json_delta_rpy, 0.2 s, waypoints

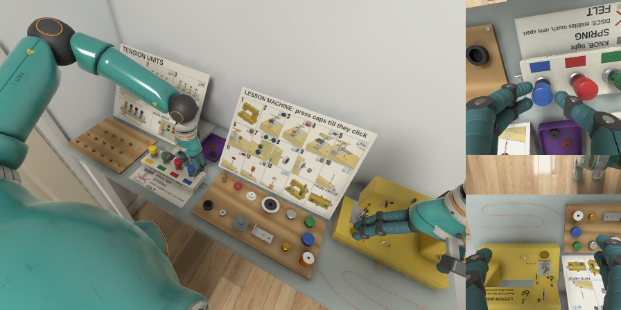R 355 -467 245, 0 0 -100, 0 100 0, 126, tips 0 -75 146, 12 74 147, -12 74 147. L 436 68 73, 0 0 -100, 24 97 0, 27, tips 0 23 146, 12 -21 147, -12 -21 147. Base. Camera 78 -225 656, 61 25 -75, 44 -90 6

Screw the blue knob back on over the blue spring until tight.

{"right": {"position": {"x": 0.0, "y": 0.1, "z": -0.2}}, "left": {"position": {"x": -1.0, "y": 0.6, "z": -0.5}, "rotation": {"roll": 0.2, "pitch": 0.5, "yaw": 4.4}, "thumb": {"thumb_x": 0.0, "thumb_y": 0.1, "thumb_z": 0.0}, "index": {"index_x": 0.0, "index_y": -0.1, "index_z": 0.0}, "middle": {"middle_x": 0.0, "middle_y": 0.7, "middle_z": -0.1}}}
